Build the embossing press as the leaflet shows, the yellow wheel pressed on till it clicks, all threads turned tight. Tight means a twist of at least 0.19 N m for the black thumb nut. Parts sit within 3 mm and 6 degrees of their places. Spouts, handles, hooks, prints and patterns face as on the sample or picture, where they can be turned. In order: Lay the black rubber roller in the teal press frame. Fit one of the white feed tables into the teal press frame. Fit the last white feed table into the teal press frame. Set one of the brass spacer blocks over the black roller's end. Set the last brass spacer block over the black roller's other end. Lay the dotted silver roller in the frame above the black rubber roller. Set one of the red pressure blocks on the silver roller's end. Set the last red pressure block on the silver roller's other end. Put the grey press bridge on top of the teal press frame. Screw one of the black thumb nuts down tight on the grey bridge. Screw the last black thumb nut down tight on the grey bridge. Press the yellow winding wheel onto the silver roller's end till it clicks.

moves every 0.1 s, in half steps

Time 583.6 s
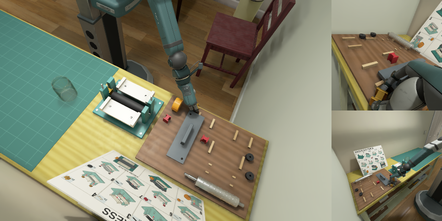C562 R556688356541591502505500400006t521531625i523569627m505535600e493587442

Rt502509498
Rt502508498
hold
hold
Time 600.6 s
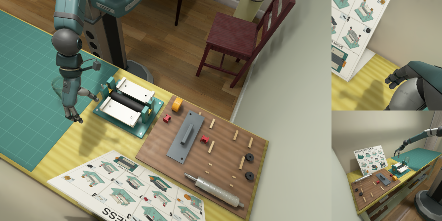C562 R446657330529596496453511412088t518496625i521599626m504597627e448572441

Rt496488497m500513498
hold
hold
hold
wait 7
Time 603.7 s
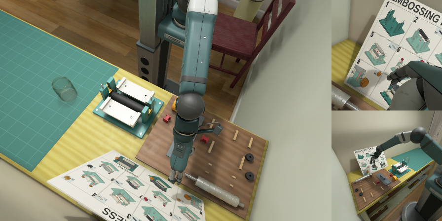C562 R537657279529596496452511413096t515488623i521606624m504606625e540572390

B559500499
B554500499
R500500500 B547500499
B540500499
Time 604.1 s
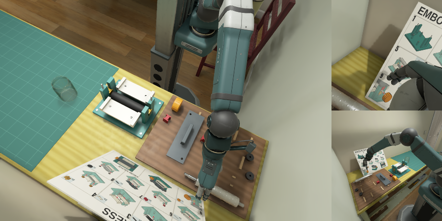C562 R557657268529596496452511413096t515488623i521606624m504606625e560572379

B533500499
B526500499
B518500500
B510500500
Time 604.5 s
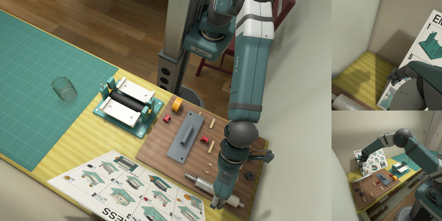C562 R566657262529596496452511413096t515488623i521606624m504606625e570572373

hold
hold
hold
hold
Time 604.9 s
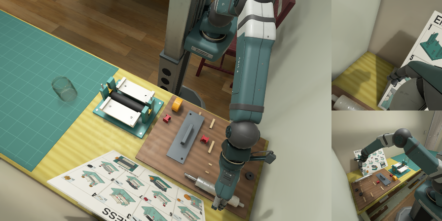C562 R566657262529596496452511413096t515488623i521606624m504606625e570572373

hold
hold
hold
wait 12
R504512501t500511501i500492501m500494500
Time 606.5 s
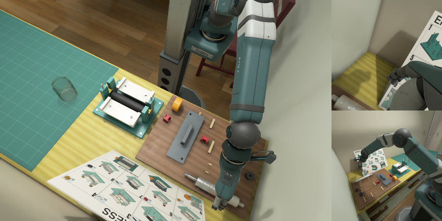C562 R567657262529596496452511413096t515488623i521605624m504606625e570572373

R509528502t500517501i500485501m500488500
R511544502500498500500t500516501i500486501m500488500
R511550502t500513500i500489500m500488500
R510556503t500513500i500489500m500488500
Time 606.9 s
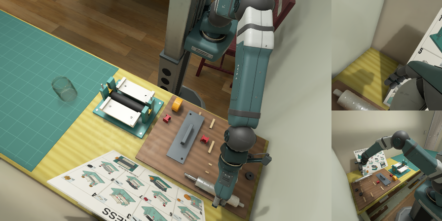C562 R569666263529596496453511413068t516507624i521588626m504591625e571574371

R509558502500498500500t500506500i500489500m500488500
R507556501t500505500i500496500m500489500
R504550501t500504500i500495500m500495500
R502540501m500496500
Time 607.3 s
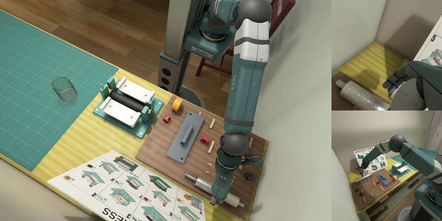C562 R570677263529596497453511412050t516514624i521579626m504579625e571579368

R502528501t500506500i500494500
R500514500t500501500i500499500
hold
hold
hold
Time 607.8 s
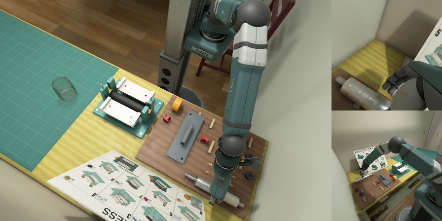C562 R570680263529596497453511412046t515516624i521577626m504578625e571581366

R502520501
R502538501497500500500
R500544500
R500536500
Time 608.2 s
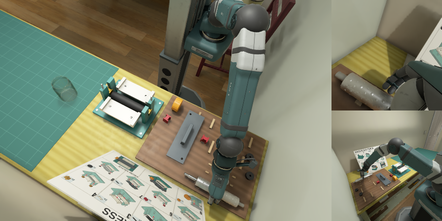C562 R570686263529596495453510412047t515516624i521577626m504578625e571583365

R500522500
hold
hold
hold
Rt500504500i500495500m500495500
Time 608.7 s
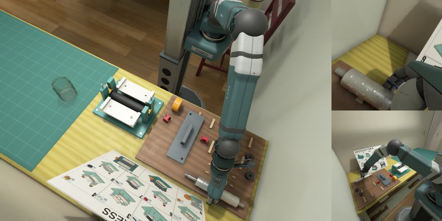C562 R570689263529595495453510412046t515516624i521577626m504578625e571585364

R498498499503500500500
Rt500504500i500494500m500495500
Rt500504500i500494500m500495500
Ri500494500m500495500
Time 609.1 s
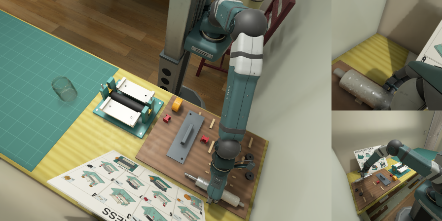C562 R570689263529596497453511412036t516520624i521571626m504571625e571585364

Rt500499500i500497500m500495500
Rt500505499i500495499m500498499
Rt501517496i500488497m500496498
Rt502528492i500482494m500492497
Rt502529492i499481494m500491497
Rt502529491i499479493m500490496
hold
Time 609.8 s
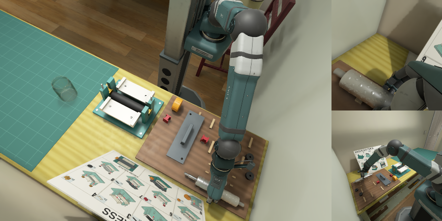C562 R570689263529596497453511412032t515523624i521569625m504569625e571585364

Rm500490497
hold
R500490500
R500480500
R500462500
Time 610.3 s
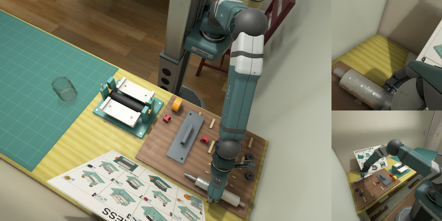C562 R570687263529596497453511412031t515523624i521569625m504569625e571585364

R500446503
R498426509497500500500
R497416516
R494408532496500502500
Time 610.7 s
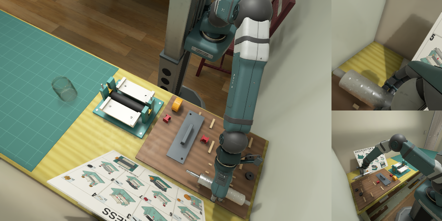C562 R570674264529596495453510412031t515523624i521569625m504569625e571576369

R490408549495500503500
R486418569492500503500
R482430582492500503500
R483448594490498505500
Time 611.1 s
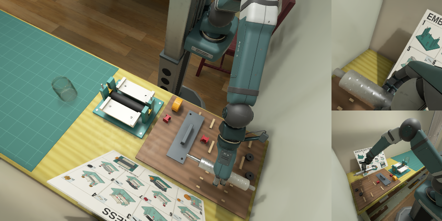C562 R567658277527596490453504412031t515523624i521568625m504569625e571561384

R482460598489498507500
R481474599491500508500
R482482592492500506500
R485490576493500505500
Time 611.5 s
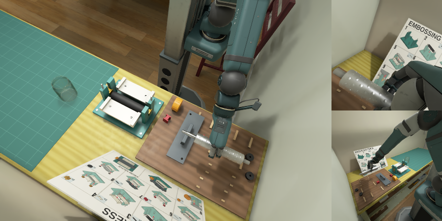C562 R563652297523596482454495412031t515523624i521568625m504569625e572549401

R488494561495502503500t504529491
R488496548496502502500
R492496538497500503500
R496498520
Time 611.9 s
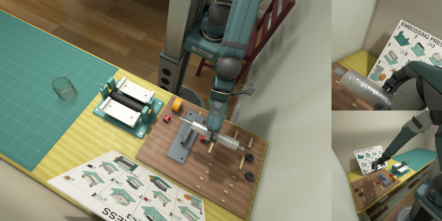C562 R561651307520596478453490412031t515522624i521568625m504569625e572546410

R499498507
hold
hold
hold
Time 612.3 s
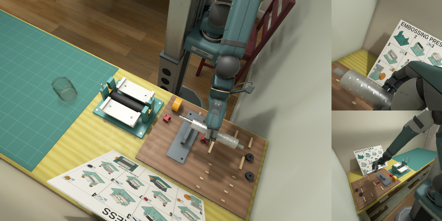C562 R561651308520596479453490412031t515522624i521568625m504569625e572546411

B495500500
B485500500
B474500500
B463500501
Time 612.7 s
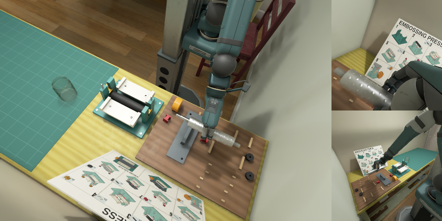C562 R556651310520596479453490412031t515522624i521568625m504569625e567546413

B454500502
B446500502
B439500502
B434500502
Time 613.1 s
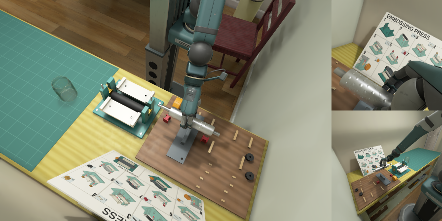C562 R538651321520596479453490412031t515522624i521568625m504569625e549546424

B431500503
B429500503
B429500502
B432500502
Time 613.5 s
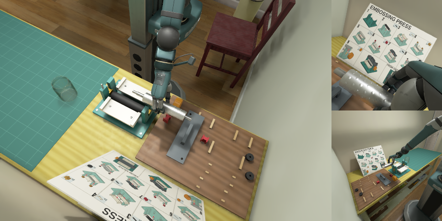C562 R513651335520596479454490412031t515522624i521568625m504569625e524546438

B436500502
B441500502
B448500502
B457500502
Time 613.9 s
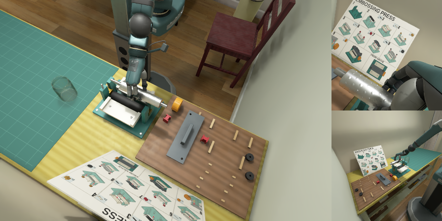C562 R492651347520596479454490412031t515522624i521568625m504569625e502546450

B467500501
B477500501
B488500500
hold
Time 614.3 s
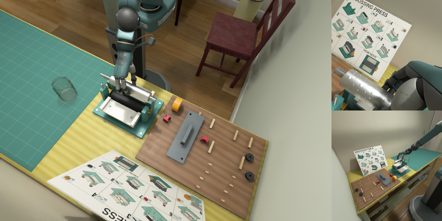C562 R483651352520596479455490411031t515522624i521568625m504569625e493546455

hold
hold
hold
hold
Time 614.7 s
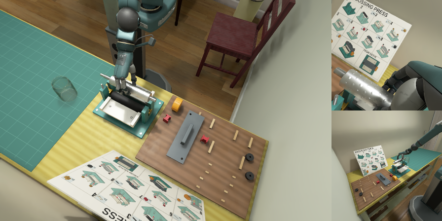C562 R483651352520596479455490411031t515522624i521568625m504569625e493546455

hold
R500498500
R493504505
R486514507500502503500
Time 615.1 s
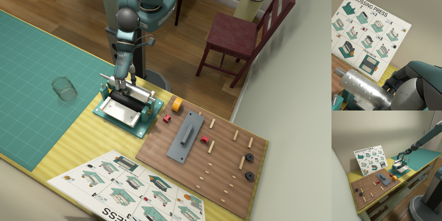C562 R483652352520596479455490411031t515522624i521568625m504569625e493546454

R482528508
R479540509500502503500
R485540508
R490532505
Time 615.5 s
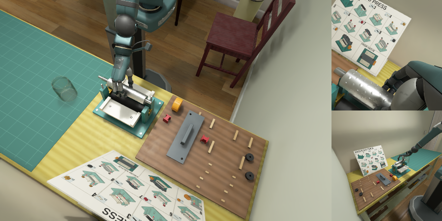C562 R480659354518596479454490412031t515522624i521568625m504569625e491548450

R496514502
R499504502
hold
hold
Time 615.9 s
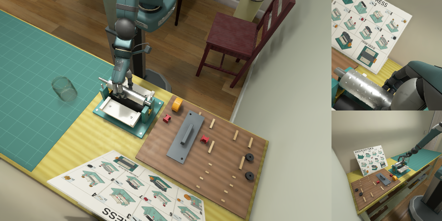C562 R479662354518596479454489412031t515522624i521568625m504569625e491548448

R499502502502500501500
R499508502
R499512502
R499514502
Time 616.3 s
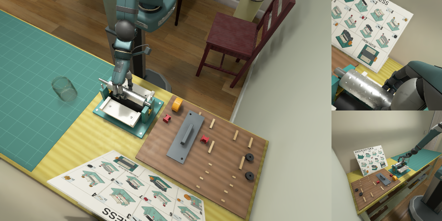C562 R479664354518596480454490412031t515522624i521568625m504569625e490549447

R499520502
R500528500
R500532500
R502534501
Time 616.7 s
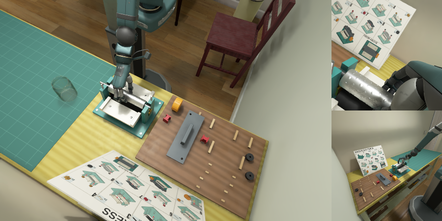C562 R479670354518596480454490412031t515522624i521568625m504569625e490551442

R500528503
R499522502
R499512502
hold
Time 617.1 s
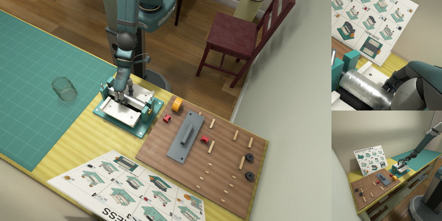C562 R479675354518596480454490412031t516522624i521568625m504569625e489554438

hold
hold
hold
R500500500t501515497i499490498m500495499
Rt500501500i500500501m500499500
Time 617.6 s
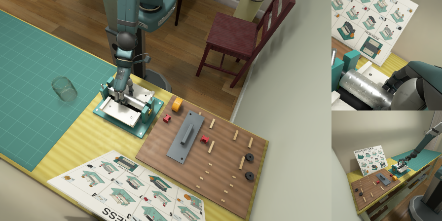C562 R479675354518596479454490412032t515522624i521569626m504569626e489554438

Rt500498500i500502500m500502500
Rt500496500i500504500m500504500
Rt500493499i500509499m500509499
Rt500494500m500507500
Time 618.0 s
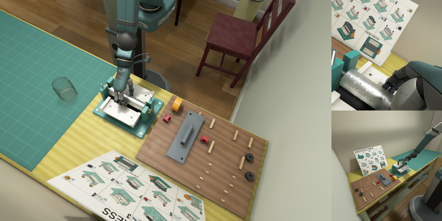C562 R479675354518596480454490412044t515516624i521575626m504576625e489554438

Rt500497500i500504500
Rt500501500m500501500
hold
Rt500501500
R500488500
R500466500
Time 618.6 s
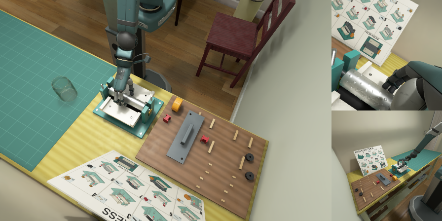C562 R479674354518596480454490412047t515516624i521578626m504578625e489553439

R499440504501502498500
R497418510
R488416524505508497500
R475430544509514492500
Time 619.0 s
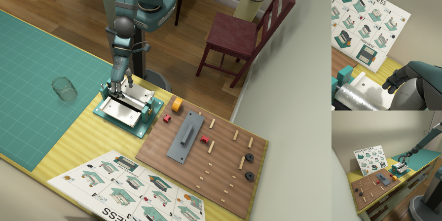C562 R478659356519596481452492413047t515516624i521578626m504578625e491547452

R470454553511518491500
R475478544509516492500
R482494527507510495500
R491500511
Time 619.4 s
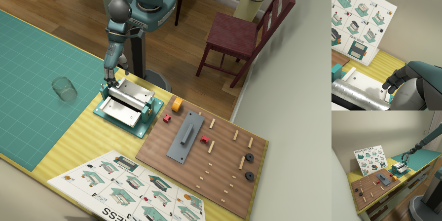C562 R473653365523596484442500418047t515516624i521578626m504578625e492544462

hold
hold
hold
Rt507505500i500498499m500497500
hold
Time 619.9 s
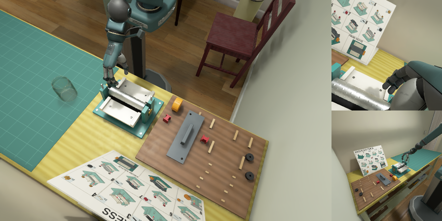C562 R473653366522596485442500418046t517516624i521577626m504577625e492544462

hold
hold
hold
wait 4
B503500500
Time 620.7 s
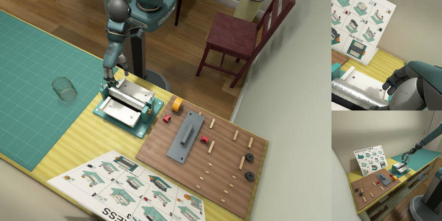C562 R473653366522596485442500418040t522520624i521575625m504575625e492544462

B513500500
B527500500
B541500500
B552500500
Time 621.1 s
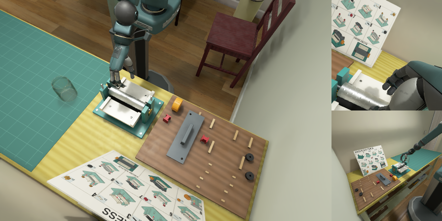C562 R481653361523596484442500418040t522520624i521575625m504575625e500544457

R500500500 B560500500
B564500500
B564500500
B561500500
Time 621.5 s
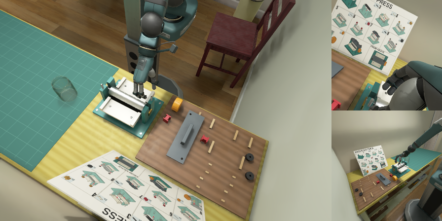C562 R504653349522596485442500418040t522520624i521575625m504575625e523544445

B553500500
B542500500
B530500500
B515500500
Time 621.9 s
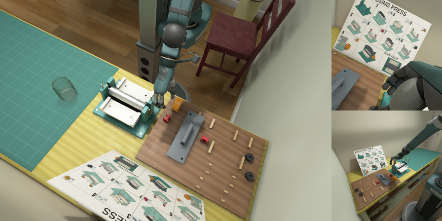C562 R520653340522596485442500418040t522520624i521575625m504575625e539544437

hold
hold
hold
hold
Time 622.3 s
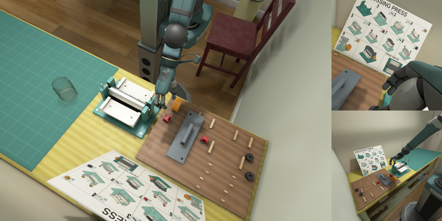C562 R521653340523596485442500418040t522520624i521575625m504575625e540544436

hold
hold
hold
hold
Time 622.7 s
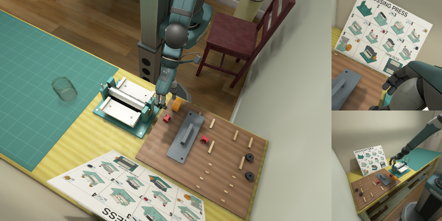C562 R521653340522596485442500418040t522520624i521575625m504575625e540544436

R501520498
R501544498
R501572498
R503586500498500499500
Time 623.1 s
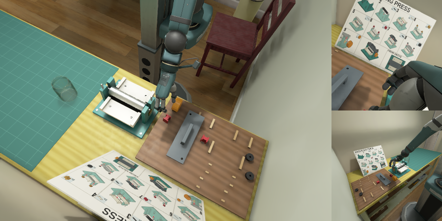C562 R521661340523596485442500418040t522520624i521575625m504575625e538546430

R503592500
R500588500
R500570500
R500548500
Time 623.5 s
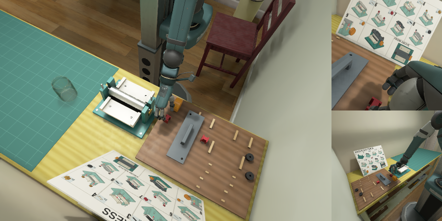C562 R521679340523596484442500418040t522520624i521575625m504575625e534552415

R500522500
hold
R499500502
hold
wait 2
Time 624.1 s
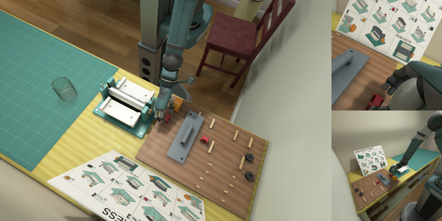C562 R521682340523596484442500418040t522520624i521575625m504575625e534554413

R500514500
R498526499500502500500
R498530499
R499524502
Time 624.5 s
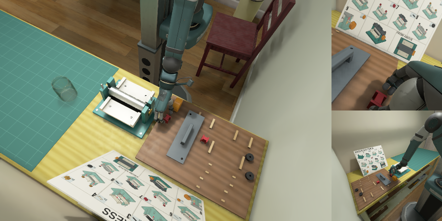C562 R521686339523596484442500419040t522520624i521575625m504575625e533556409

R499512502500500500500
R500504500
hold
hold
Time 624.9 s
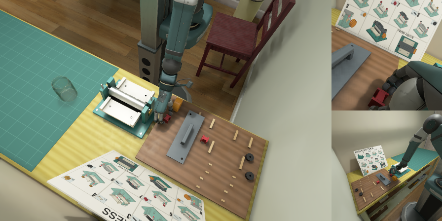C562 R521688339523596484442500419040t522520624i521575625m504575625e532557408

Rt500506501i501497501m500498500
Rt499506501i502497501
Rt499506500i502497500m500498500
Rt499508499i501497500
